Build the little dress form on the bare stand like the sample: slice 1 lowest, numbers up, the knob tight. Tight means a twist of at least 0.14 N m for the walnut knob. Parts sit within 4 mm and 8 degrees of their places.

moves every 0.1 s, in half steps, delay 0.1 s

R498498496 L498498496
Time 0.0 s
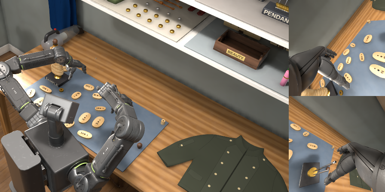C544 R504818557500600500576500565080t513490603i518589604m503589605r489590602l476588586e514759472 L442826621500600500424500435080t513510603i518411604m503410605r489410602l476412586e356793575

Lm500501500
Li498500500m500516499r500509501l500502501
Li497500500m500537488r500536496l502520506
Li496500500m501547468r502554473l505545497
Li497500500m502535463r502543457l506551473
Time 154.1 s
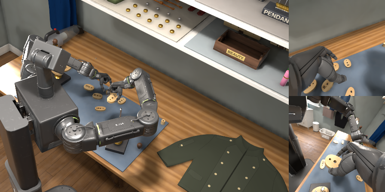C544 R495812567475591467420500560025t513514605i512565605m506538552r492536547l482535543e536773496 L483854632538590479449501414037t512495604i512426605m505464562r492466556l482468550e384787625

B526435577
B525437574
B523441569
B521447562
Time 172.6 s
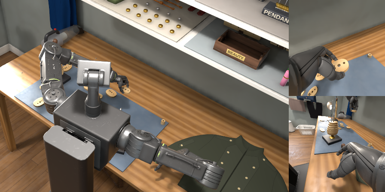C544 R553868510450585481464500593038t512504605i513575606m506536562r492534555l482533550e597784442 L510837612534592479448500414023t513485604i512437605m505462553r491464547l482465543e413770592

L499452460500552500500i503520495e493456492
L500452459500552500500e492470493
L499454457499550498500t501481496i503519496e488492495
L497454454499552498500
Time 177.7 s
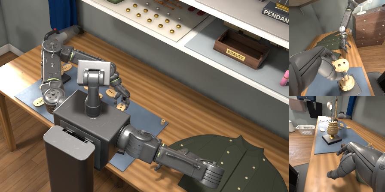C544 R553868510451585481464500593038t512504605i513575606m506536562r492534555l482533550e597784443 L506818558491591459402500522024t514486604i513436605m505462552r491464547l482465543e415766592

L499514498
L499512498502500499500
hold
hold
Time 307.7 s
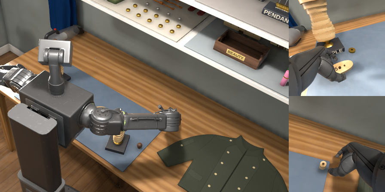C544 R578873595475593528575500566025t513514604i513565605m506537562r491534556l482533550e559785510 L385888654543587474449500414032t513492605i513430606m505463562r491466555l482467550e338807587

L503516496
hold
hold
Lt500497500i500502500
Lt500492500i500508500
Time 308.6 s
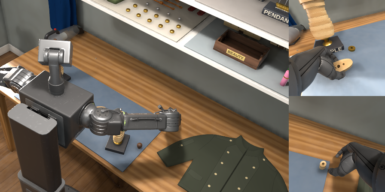C544 R578873595475593528575500566025t513514604i513565605m506537562r491534556l482533550e559785511 L385890654543587475450500414023t514485605i513435606m505463562r491466555l482467550e340810588

Lt501476494i502523494
Lm500500497l501500498
Lt501477494i503521494m500500497r500500498l501500498
Lr500500498
Lm500500497r500500498l500500498
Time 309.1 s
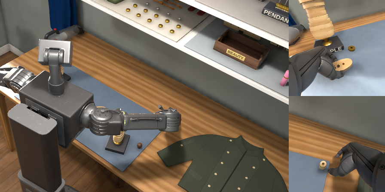C544 R578873595475593528575500566025t513514604i513565605m506537562r491534556l482533550e559785511 L385891654543587475450500414018t514482604i513440605m505463558r491466552l483467547e340810587

hold
Lm500500498r500500498l500500498
L499498498m500500498r500499498
L501484497
L505466493
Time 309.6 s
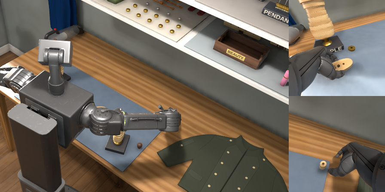C544 R578873595475593528575500566025t513514604i513565605m506537562r491534556l482533550e559785511 L385891654543587475450500414018t514482604i514439605m505463554r492466549l482467544e340810588

L523444480502504499500t501485496i500515496m500499499r500499498l500499499
L544428464500510500500t502487497i500513497
L570420444500516500500t502485496i501515496
L587420430500522500500t502482496i502517496r500499499l500499499
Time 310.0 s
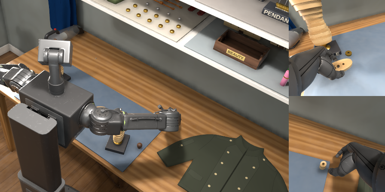C544 R578873595475593528575500566025t513514604i513565605m506537562r491534556l482533550e559785510 L389883651542587474447500415019t513482604i513439605m505462553r492464547l482466543e336804587

L598420421499526498500t501480495i502519495
L604424416499530498500t502478494i503521494
L608424414499532498500
L610426413499534498500t501478494
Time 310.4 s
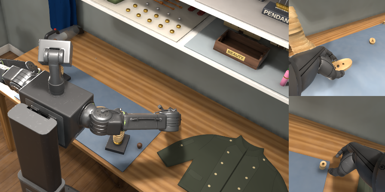C544 R578873595475593528575500566025t513514604i513565605m506537562r491534556l482533550e559785510 L404871639538587469437500423018t514482604i513439605m505462553r492464547l482465542e332794587

L610426414499534498500i502522493
L610428414499536498500
L610428414499536498500e522510524
L612430413499538498500
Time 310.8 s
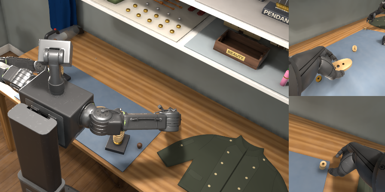C544 R578873595475593528575500566025t513514604i513565605m506537562r491534556l482533550e559785510 L420860626532587462424500435018t513482604i512439605m505462553r492464547l482465542e332791589

L612430413500538500500
L612432413500538500500t502479494i504521494
L610432414500538500500
L610432414500538500500
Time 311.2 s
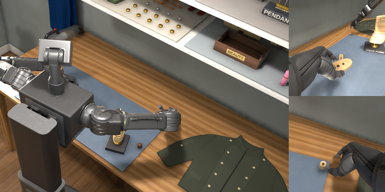C544 R578873595475593528575500566025t513514604i513565605m506537562r491534556l482533550e559785511 L437850612524587456412500452018t513482604i513439605m505462553r492464547l482465542e337795594

L610432414500538500500
L610432413500538500500
L610432413499538498500e617540559
L611432412501538497500
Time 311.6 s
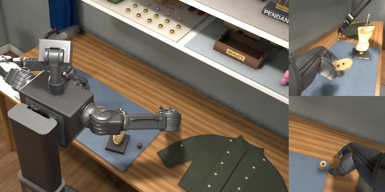C544 R578873595475593528575500566025t513514604i513565605m506537562r491534556l482533550e559785511 L454839599514587452404499471018t513482604i514439605m505462553r492464547l482465542e350803601

L611434412501538497500
L611434412502538499500
L610434410500536500500
L610434410500534500500t502485496i501515496
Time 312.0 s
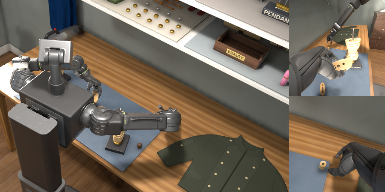C544 R578873595475593528575500566025t513514604i513565605m506537562r491534556l482533550e559785510 L471829586504587450400500491018t513482604i514439605m505462553r492464547l482465542e370808610

L609436411500532500500t502483495i501518495
L609436411499530498500t502480494i501520494
L609438411499528498500t502478494i502522494
L605442413499526498500e649454494
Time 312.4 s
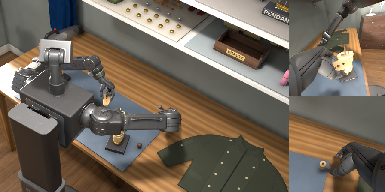C544 R578873595475593528575500566025t513514604i513565605m506537562r491534556l482533550e559785510 L488820572495586450400499509018t514482604i512439605m505462553r492464547l482465542e395807613

L595454420501522497500e628444492
L581470431501518497500t502479494i503521494e602452487
L555494451t502480495i503519494
L532512471t501482495i502518495
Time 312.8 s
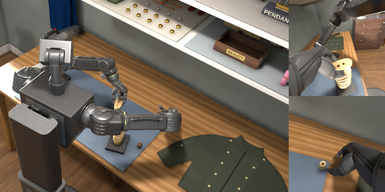C544 R578873595475593528575500566025t513514604i513565605m506537562r491534556l482533550e559785510 L503813560489587451402499521018t514482604i513439605m505462553r492464547l482465542e417800612

L514516488i502517495
Lt501484496i502515496
L499506498500500500500t500490498i501510498
Lt500492498i501509498
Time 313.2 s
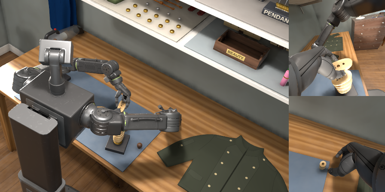C544 R578873595475593528575500566025t513514604i513565605m506537562r491534556l482533550e559785510 L506815558489587451402500522018t514482604i513439605m505462553r492464547l482465542e422800610

Lt500491498i501510498
hold
hold
hold
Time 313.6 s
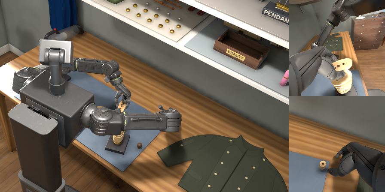C544 R578873595475593528575500566025t513514604i513565605m506537562r491534556l482533550e559785510 L506815557489587451403500522019t514483604i513439605m505462553r492464547l482465542e422800610

L496498500
L494498501
hold
hold
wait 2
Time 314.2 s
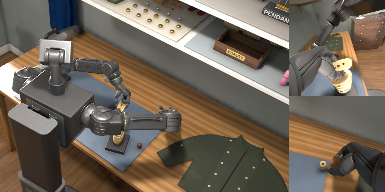C544 R578873595475593528575500566025t513514604i513565605m506537562r491534556l482533550e559785510 L506815558489587451403500522019t514483604i513439605m505462553r492464547l482465542e421800610

L496500497
L495502496502500499500
L495506496
L495510496
L496512497502500499500
L497514499
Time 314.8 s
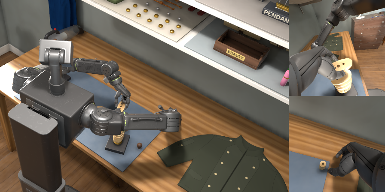C544 R578873595475593528575500566025t513514604i513565605m506537562r491534556l482533550e559785510 L506816557489587452403500522019t514483604i513439605m505462553r492464547l482465542e421801610

L497514499
L497514499
L497514499
L497514499
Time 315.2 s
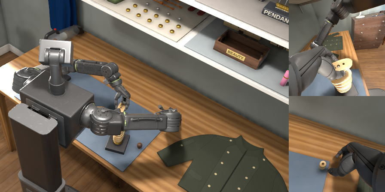C544 R578873595475593528575500566025t513514604i513565605m506537562r491534556l482533550e559785510 L506819557489587452403500522019t514483604i513439605m505462553r492464547l482465542e421802610

L497512499
hold
hold
hold
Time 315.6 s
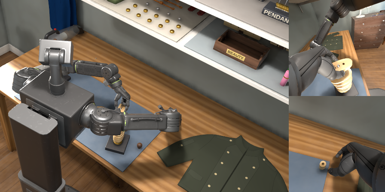C544 R578873595475593528575500566025t513514604i513565605m506537562r491534556l482533550e559785510 L506821557489587452403500522019t514483604i513439605m505462553r492464547l482465542e420803610

hold
L496510497499502498500
L496522497
L496540497
L497548499
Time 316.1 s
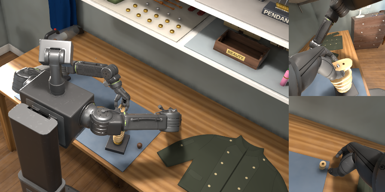C544 R578873595475593528575500566025t513514604i513565605m506537562r491534556l482533550e559785510 L506822557489587452403500523019t514483604i513439605m505462553r492464547l482465542e420804609

L497550499
L497546499
L496536497502500499500t499490498
L496524497t499492499i501507499
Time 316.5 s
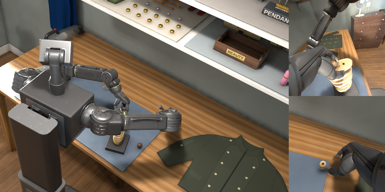C544 R578873595475593528575500566025t513514604i513565605m506537562r491534556l482533550e559785510 L506830557489587452403501523019t514483604i513439605m505462553r492464547l482465542e419808608

L497514499t500498500i500503500
Lt501500500i500499500
Lt501501500i500499500
Lt501502500i500498500
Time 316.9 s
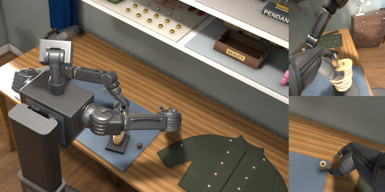C544 R578873595475593528575500566025t513514604i513565605m506537562r491534556l482533550e559785510 L506833557489587452403501523021t513484604i513438606m505462553r492464547l482465542e418809608

Lt500503500i500498500
Lt500504500i500496500m500500501r500501501l500500501
Lm500501505l501502502
Lm500502506r500502505l500501503
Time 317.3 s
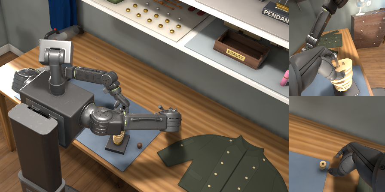C544 R578873595475593528575500566025t513514604i513565605m506537562r491534556l482533550e559785510 L506833557489587452403501523025t514487604i513435605m505462553r492464547l482465543e418809608

Lt499502500i500498500m500501506r500501503l501502504
L499492510m500500505r500501506l500501505
L502486524500498500500
L500480550500494500500r500500504
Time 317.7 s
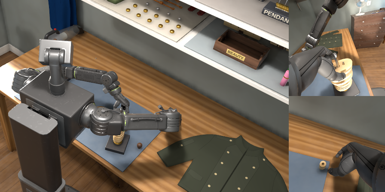C544 R578873595475593528575500566025t513514604i513565605m506537562r491534556l482533550e559785510 L506833557489587452403501523028t513489604i513432605m505464560r492466551l482468547e418809608

L495480569500488500500r500500502
L480494580500476500500l501500501
L465512578500464500500
L456528570500456500500
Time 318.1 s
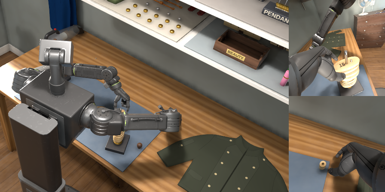C544 R578873595475593528575500566025t513514604i513565605m506537562r491534556l482533550e559785510 L506831566492587452402501518029t513490604i513432605m505464562r492466555l482468549e415808610

L451536561500452500500e411514512
L452542554500450500500e414516506
L451542547500450500500
L453540544500450500500
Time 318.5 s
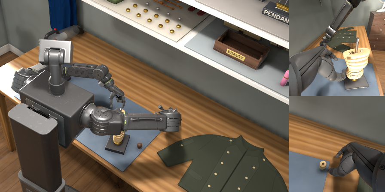C544 R578873595475593528575500566025t513514604i513565605m506537562r491534556l482533550e559785510 L500836577504587451400501493029t513490604i513432605m505464562r492466556l483468550e402810612

L454540541500450500500
L455538538499450498500
L454538537499448498500
L456538536500448500500
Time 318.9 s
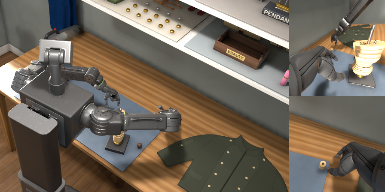C544 R578873595475593528575500566025t513514604i513565605m506537562r491534556l482533550e559785510 L494842584517587454406500467029t513490604i513432605m505464562r492466556l483468550e390813610

L457538535500448500500
L456540533500450500500
L458540532500450500500
L458540532500450500500
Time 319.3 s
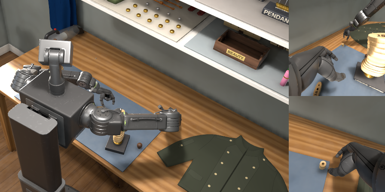C544 R578873595475593528575500566025t513514604i513565605m506537562r491534556l482533550e559785510 L488848590529587460418501442029t513490604i513432605m505464562r492466556l483468550e381819606

L458540532500450500500
L458540532500448500500e466530464
L458540532500448500500
L458540532500448500500
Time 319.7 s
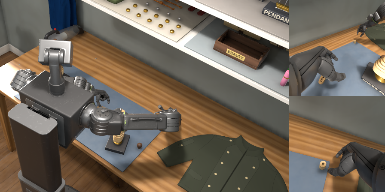C544 R578873595475593528575500566025t513514604i513565605m506537562r491534556l482533550e559785510 L482854595539587468437500423029t513490604i513432605m505464562r492466556l483468550e375824600

L457542535500448500500
L457544535500450500500
L457546537500450500500
L457548537502450499500
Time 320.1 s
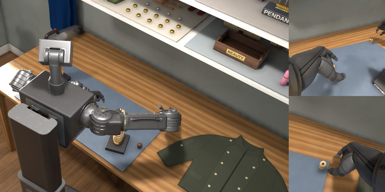C544 R578873595475593528575500566025t513514604i513565605m506537562r491534556l482533550e559785510 L476861601546586480460500408029t513490604i513432605m505464562r492466556l483468550e370829594

L455550538502448499500
L456552540501450502500e495526466
L457552542501452502500e500522470
L464552538501458502500e503520476
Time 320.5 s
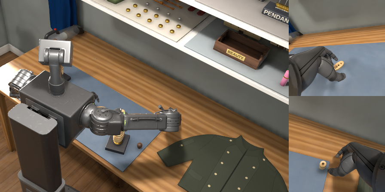C544 R578873595475593528575500566025t513514604i513565605m506537562r491534556l482533550e559785510 L469868608550586493486500401029t513490604i513432605m505464562r492466556l483468550e368833588

L470550537500464500500e506518478
L481546528500474500500e509514484
L490538524
L496524514
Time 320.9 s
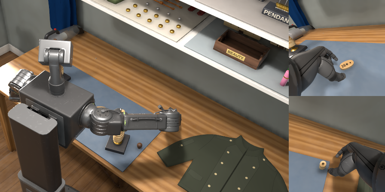C544 R578873595475593528575500566025t513514604i513565605m506537562r491534556l482533550e559785510 L465876614550587503506500400029t513490604i513432605m505464562r492466556l483468550e368836585

hold
hold
hold
hold
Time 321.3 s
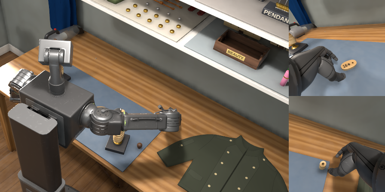C544 R578873595475593528575500566025t513514604i513565605m506537562r491534556l482533550e559785510 L465879616550587504509500400029t513490604i513432605m505464562r492466556l483468550e369836584

hold
L499500498
L502500499
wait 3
L505502502
L515508506
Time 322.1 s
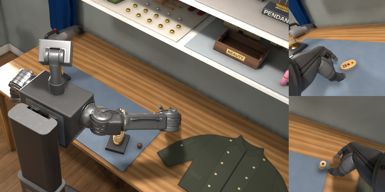C544 R578873595475593528575500566025t513514604i513565605m506537562r491534556l482533550e559785510 L465880616550587504509500400029t513490604i513432605m505464562r492466556l483468550e369837584

L530516513
L541524521
L546532522
L543536520
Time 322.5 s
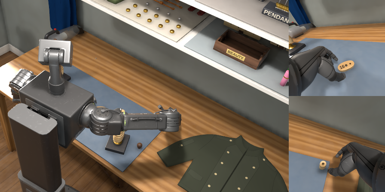C544 R578873595475593528575500566025t513514604i513565605m506537562r491534556l482533550e559785510 L469882618550587504509500400029t513490604i513432605m505464562r492466556l483468550e373838584

L530540513
L515538507
L506532503
L500524500
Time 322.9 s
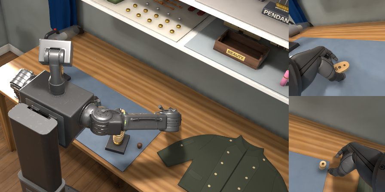C544 R578873595475593528575500566025t513514604i513565605m506537562r491534556l482533550e559785510 L475888621550587504509500400029t513490604i513432605m505464562r492466556l483468550e380840583

hold
hold
hold
Lt500497500i500503500
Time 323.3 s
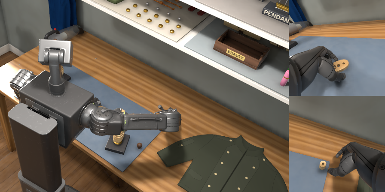C544 R578873595475593528575500566025t513514604i513565605m506537562r491534556l482533550e559785510 L475890621550587504509500400029t513490604i513432605m505464562r492466556l483468550e381840583

Lt500491500i500508500
Lt500497500i500505500
Lt500490499i500510499m500500499r500500499l500499499
Lt500482496i501518496m500500497r500500497l500500498
Lt501477494i502523494
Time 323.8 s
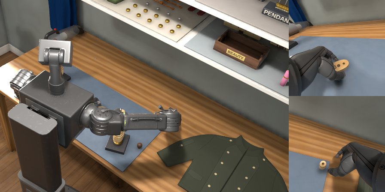C544 R578873595475593528575500566025t513514604i513565605m506537562r491534556l482533550e559785511 L475890621550587505509500400024t514486604i513435606m505464562r492466555l482467550e381840583

Lt501480495i502520494m500500497l500500498
Lt501481495i502521494m500500497r500500498l501500498
Lr500500498
Li503521494m500500497r500500498l501500498
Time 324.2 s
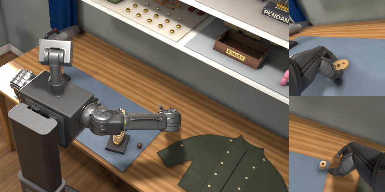C544 R578873595475593528575500566025t513514604i513565605m506537562r491534556l482533550e559785510 L475891621550587505509500400014t513479604i513440605m505463558r492466552l482467547e381841583

Lt501481494r500500498l500500498
hold
Lm500500498r500500498l500499498
L499500498
L499488498e499494510
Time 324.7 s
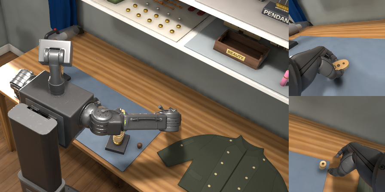C544 R578873595475593528575500566025t513514604i513565605m506537562r491534556l482533550e559785510 L475891621550587505509500400014t514479604i513440605m505463554r492466549l483467544e381841582

L499470498500502500500m500499499r499499499l500499499
L502444492502508499500t501484496i502518495
L505422484500518500500t501491498i501511498m500499499r500499499
L511406471500530500500t501493498i500509498r500499499l500499499
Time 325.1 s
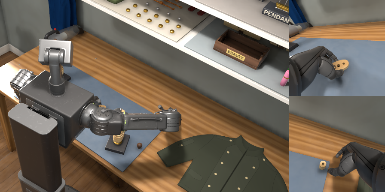C544 R578873595475593528575500566025t513514604i513565605m506537562r491534556l482533550e559785510 L475886620550587504507500400015t513479604i514440605m505463553r491466548l482466543e380840584

L514400463500540500500t501490498i500511498e477464545
L517402456500546500500t501487497i501513497r500499499e480460547
L518406454500550500500t502485496i502515496e484456550
L520412453500552500500t502483495i502517495e487456548
